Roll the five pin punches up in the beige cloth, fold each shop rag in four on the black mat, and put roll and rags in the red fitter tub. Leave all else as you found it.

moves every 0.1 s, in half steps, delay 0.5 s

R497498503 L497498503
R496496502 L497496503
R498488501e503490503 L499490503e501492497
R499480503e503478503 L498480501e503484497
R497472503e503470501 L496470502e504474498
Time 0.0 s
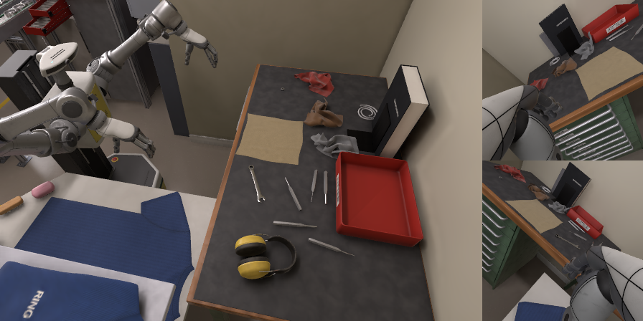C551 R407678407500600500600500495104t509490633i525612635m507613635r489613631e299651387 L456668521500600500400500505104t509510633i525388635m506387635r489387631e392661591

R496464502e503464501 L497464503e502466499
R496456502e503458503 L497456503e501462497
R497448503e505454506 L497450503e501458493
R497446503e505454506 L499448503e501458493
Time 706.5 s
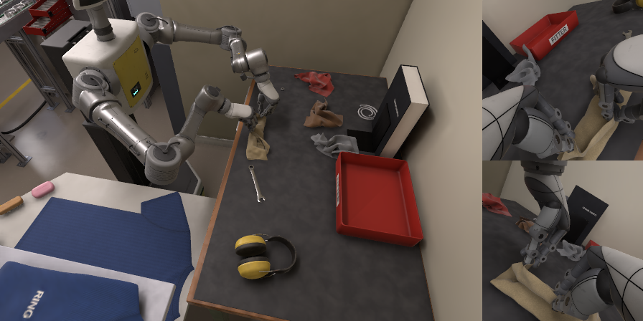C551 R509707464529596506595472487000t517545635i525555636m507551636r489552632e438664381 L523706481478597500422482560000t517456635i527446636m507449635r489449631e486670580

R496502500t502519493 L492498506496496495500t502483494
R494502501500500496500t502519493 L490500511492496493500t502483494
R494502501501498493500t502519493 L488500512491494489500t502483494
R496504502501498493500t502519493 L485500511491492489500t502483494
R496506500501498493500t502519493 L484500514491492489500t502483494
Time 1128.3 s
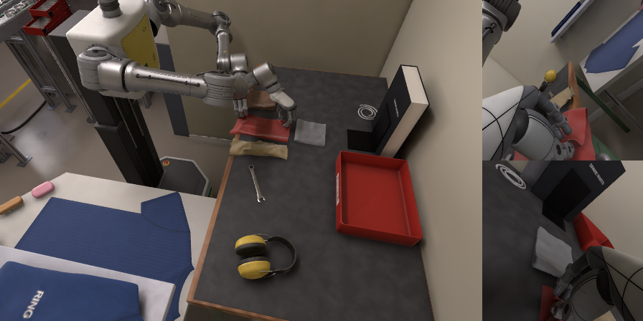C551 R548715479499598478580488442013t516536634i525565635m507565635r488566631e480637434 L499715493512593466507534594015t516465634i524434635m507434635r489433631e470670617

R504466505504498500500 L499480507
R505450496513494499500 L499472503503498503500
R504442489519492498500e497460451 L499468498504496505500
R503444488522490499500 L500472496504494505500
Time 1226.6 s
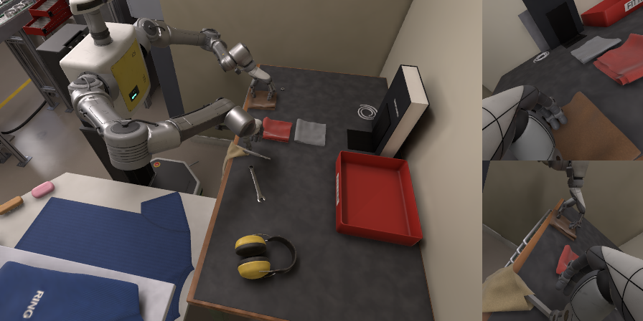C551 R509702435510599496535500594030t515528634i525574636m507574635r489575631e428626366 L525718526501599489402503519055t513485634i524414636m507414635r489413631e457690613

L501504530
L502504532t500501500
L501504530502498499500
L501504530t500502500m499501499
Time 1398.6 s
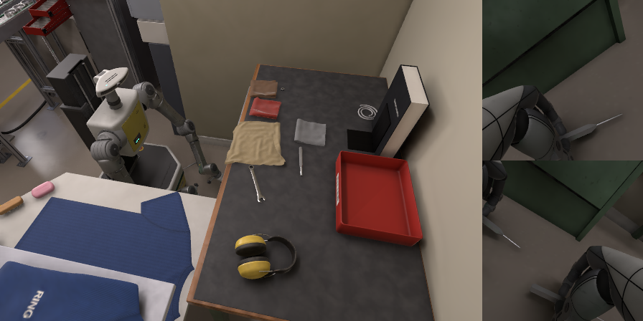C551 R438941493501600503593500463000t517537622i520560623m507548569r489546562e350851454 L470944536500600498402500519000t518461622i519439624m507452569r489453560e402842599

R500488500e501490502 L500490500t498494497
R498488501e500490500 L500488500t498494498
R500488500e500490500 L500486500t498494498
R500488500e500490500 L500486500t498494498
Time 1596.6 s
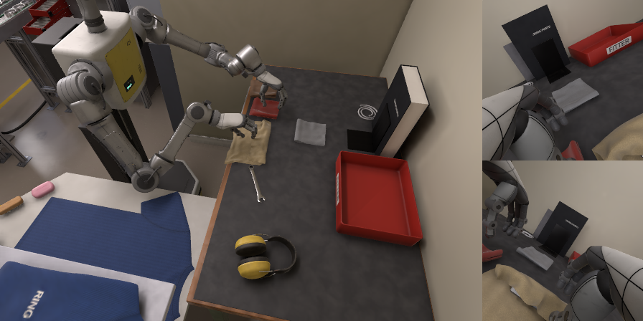C551 R505705449549587504587452489038t514524634i525578635m507578635r489579631e399724407 L533702492505597478404511525049t513482634i525417635m506417635r489415631e465694580

R475488465501496497500 L483496506498500492500
R480490472 L484494503498500492500
R484492479502498499500 L488496503499498494500
R487494486 L492496502e500498504
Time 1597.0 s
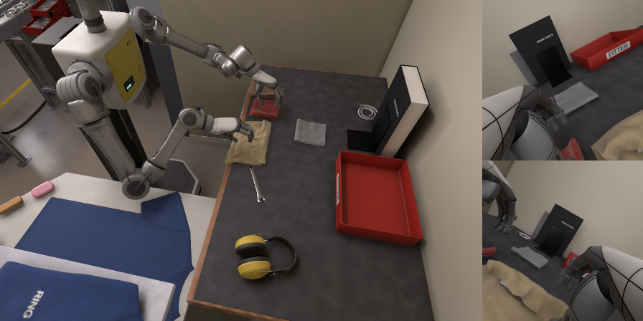C551 R499702441549587508587452490049t513518634i525584635m507583635r489584631e392723399 L530700493512596477405518525049t513482634i525417635m506417635r489415631e463697582

R491494491 L494498501
L496498502
hold
hold
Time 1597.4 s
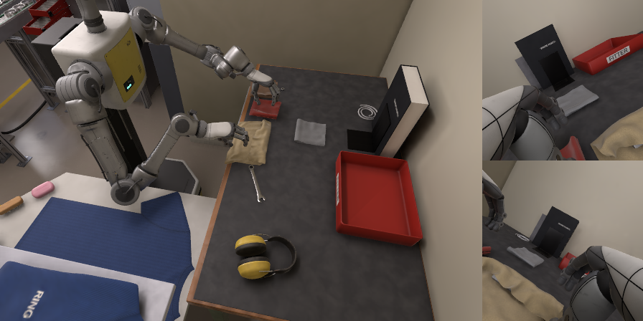C551 R495700435550586510586450492049t513518634i525584635m507583635r489584631e387721393 L527700493518595476406524524049t513482634i525417635m506417635r489415631e460699584

hold
R498494501e502490495 L498492501
R498480501e501476493 L498478501e500482500
R498464501e503464497 L498464501e500466500
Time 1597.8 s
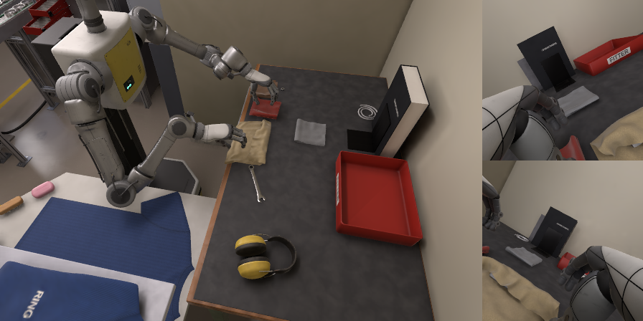C551 R493700433550586511587451492049t513518634i525584635m507583635r489584631e385721392 L526700494519595476406525524049t513482634i525417635m506417635r489415631e460698585

R498458501e502460499 L496458500e500460500
R498464501e501466502 L496466502e500466500
R498480501e501480502 L498480501e500482500
hold
hold
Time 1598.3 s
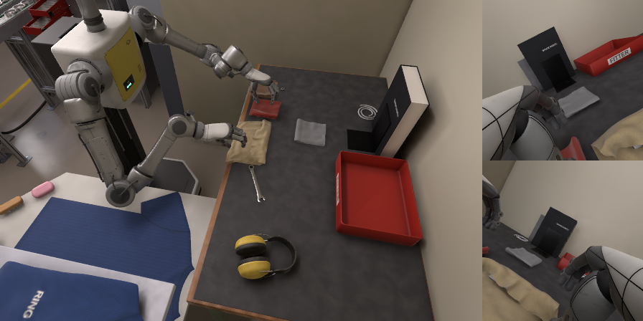C551 R494697433550586511587451492049t513518634i525584635m507583635r489584631e386716391 L526696494519595476406525524049t513482634i525417635m506417635r489415631e461694585

L498498501
L498498501499500498500
hold
R496500500t500499500i500501500m500502500r500501500 L496498502
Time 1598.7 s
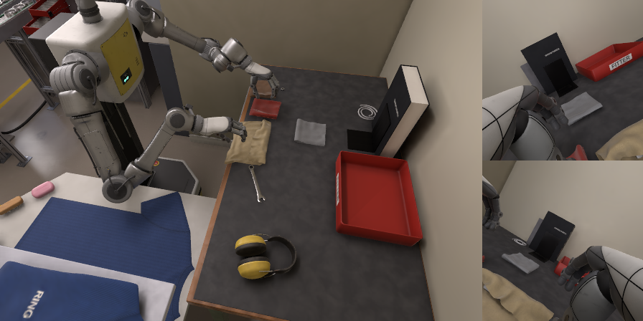C551 R493691433550586511587451492049t513518634i525584635m507583635r489584631e385712392 L526691494519595476406525524049t513482634i525417635m506417635r489415631e460689585

R495504498499500498500 L497498503
R493508494498500496500 L498498505
R490512493498500495500t500499500i500501500 L496500506
R488516492498498495500 L496500506
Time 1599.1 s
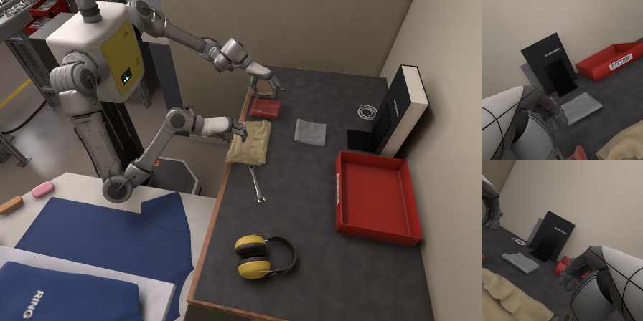C551 R494691433550586511587451492049t513518634i525584635m507583635r489584631e386712391 L526691494520595476406525524049t513482634i525417635m506417635r489415631e460690585

R485518491498498495500 L497500508499502498500
R485520487497500493500 L496500511
R485522487497500493500 L496500511
R484522490497500493500 L498500510
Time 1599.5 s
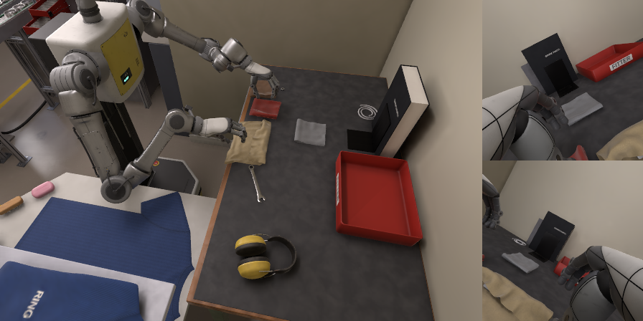C551 R493693432552585510586449492051t513517634i525584635m507585635r489585631e382713392 L526691494520595476406525524049t513482634i525417635m506417635r489415631e460690585

R484522490497500493500 L498500510
R486522489497500493500 L497500508499500498500
R486522489497500493500 L497500508
R486520489497500493500 L496500511
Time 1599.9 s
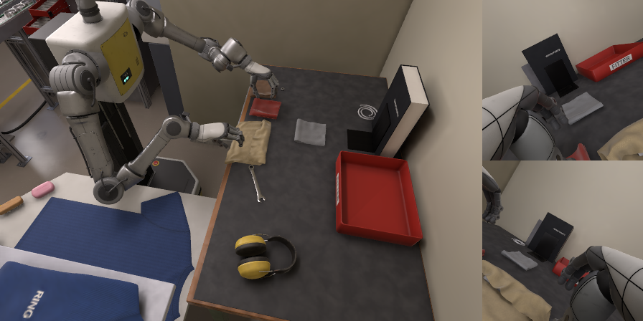C551 R490697430555583509583445494052t513517634i525585635m507585635r489585631e373714392 L526691496520595475407526524049t513482634i525417635m506417635r489415631e459690587

R485520487495500494500 L496500511
R485522487495500494500 L498500510
R484522490497500493500 L498500510499502498500
R484522490497498493500 L495500509
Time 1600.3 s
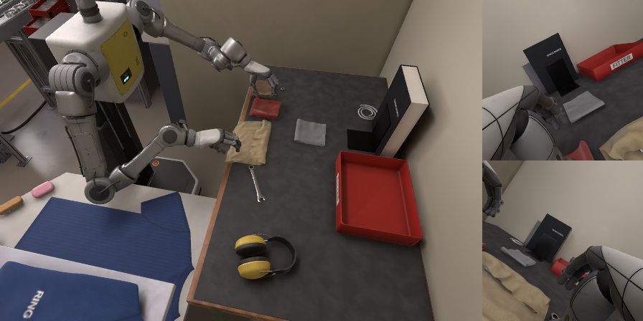C551 R488702427560580507580441496052t513517634i525585635m507585635r489585631e364716394 L526692498521595475407527524049t513482634i525417635m506417635r489415631e458691589

R486522489497498493500 L495500509497500499500
R486522489497500493500 L497500508
R486520489497500493500 L498502510
R489524490497500493500 L498502510
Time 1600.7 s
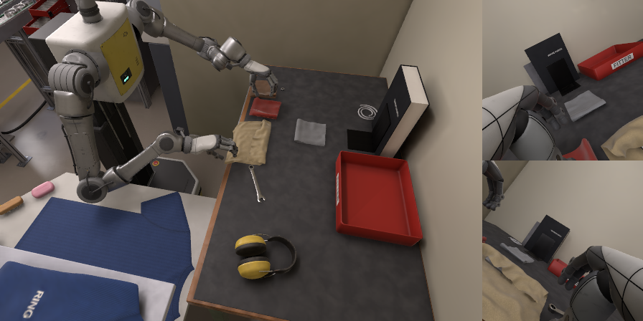C551 R485707424564577504577437498052t513517634i525585635m507585635r489585631e356718397 L525692500521594475407527524049t513482634i525417635m506417635r489415631e456691591

R494524492497500493500 L496500511499500498500
R501526493 L496500511
R507526497500500496500 L498500510
R510524502 L497500508500502500500
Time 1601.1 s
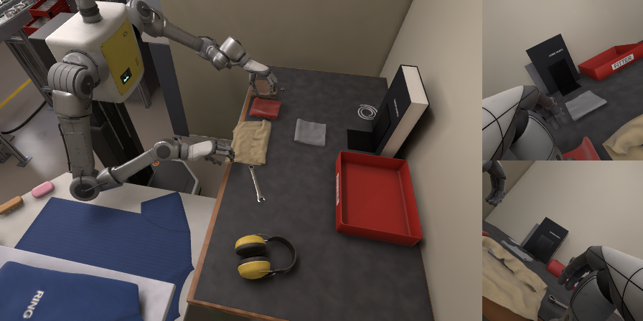C551 R482712421567574503574433500052t513517634i525585635m507585635r489585631e348719400 L525692501522594474407528524049t513482634i525417635m506417635r489415631e455692593

R511522504500500496500 L497500508
R512514512500500496500 L497500508499500498500
R512508521500500496500 L495500509
R512502525500500496500 L496500511
